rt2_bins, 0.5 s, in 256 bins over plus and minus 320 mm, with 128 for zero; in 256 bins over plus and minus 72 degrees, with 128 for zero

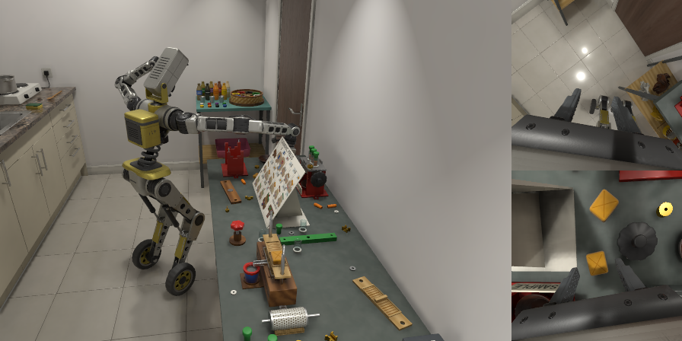R 382 -605 73, -22 12 -97, 47 88 0, 66. L 295 270 333, 30 0 -96, 0 -100 0, 57. Base. Camera -1096 -1671 911, 69 58 -43, 65 -76 2

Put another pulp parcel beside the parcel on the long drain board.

0 127 128 110 128 128 128 103 128 128 128 128 128 128 124 128 128 128
